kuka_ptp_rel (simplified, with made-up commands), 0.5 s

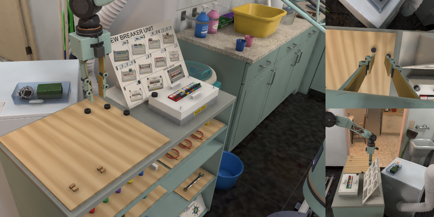R joints -28 55 68 0 58 33, 887 458 930, -2 -1 -100, -9 -100 1, 41. Torso joints 126. Base. Camera 85 1038 1511, 52 -65 -55, -75 -65 6

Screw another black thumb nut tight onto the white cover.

PTP_REL {A1 -0.92, A2 4.79, A3 -6.48, A4 -0.32, A5 1.76, A6 -17.07}
